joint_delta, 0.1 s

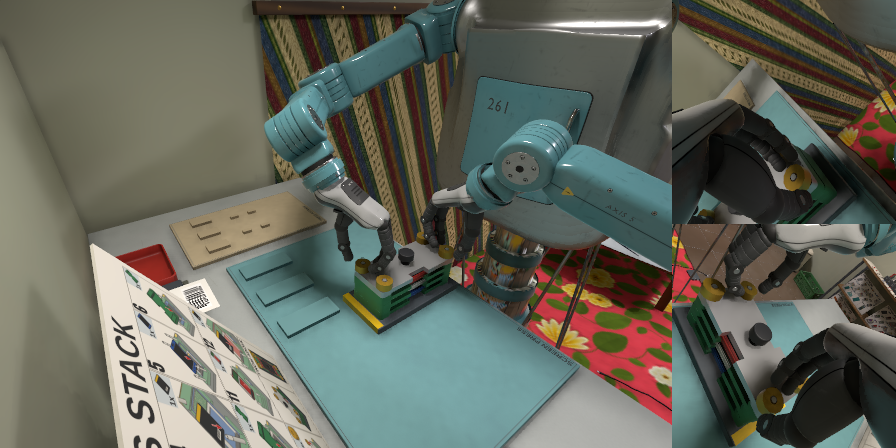R joints 70 20 -71 78 97 -77 -67, 456 -26 104, 1 0 -100, -45 89 -1, 31, tips 15 24 124, 24 70 125, 6 70 126. L joints 49 34 -64 125 67 -71 -19, 313 29 102, 0 0 -100, 8 100 0, 31, tips 15 -24 124, 23 -69 126, 6 -70 125. Torso joints 322. Base. Camera 752 322 443, -49 -70 -52, -82 57 0

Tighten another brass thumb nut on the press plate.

R494500498498497504495497t500502500i500498500m500497500 L494500496494494506493496t500497500i500504500m500503500
